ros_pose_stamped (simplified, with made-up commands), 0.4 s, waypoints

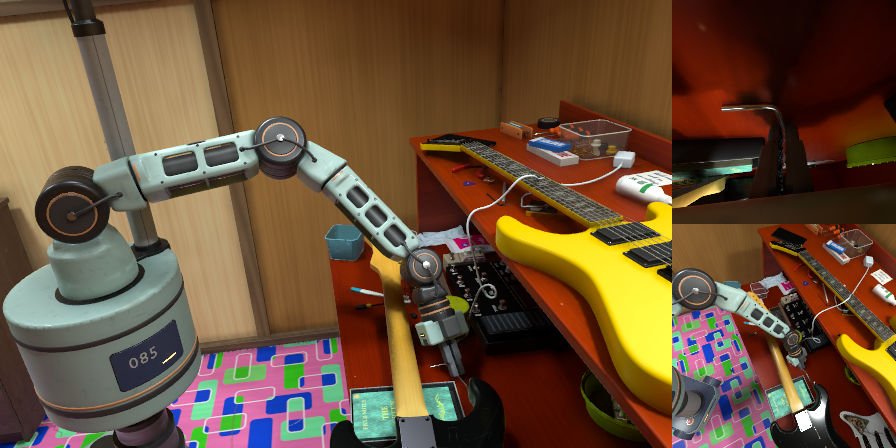R 651 361 -4, 52 -26 -81, 45 89 0, 4. Camera 1031 -352 704, -62 67 -41, 76 65 -10
pose: {position: {x: 0.6509, y: 0.3611, z: -0.0035}, orientation: {x: 0.219, y: 0.926, z: -0.068, w: 0.298}}
gripper: {position: 0.0035}

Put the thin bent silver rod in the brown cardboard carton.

pose: {position: {x: 0.6379, y: 0.3692, z: 0.0338}, orientation: {x: 0.230, y: 0.928, z: -0.042, w: 0.290}}
gripper: {position: 0.0000}
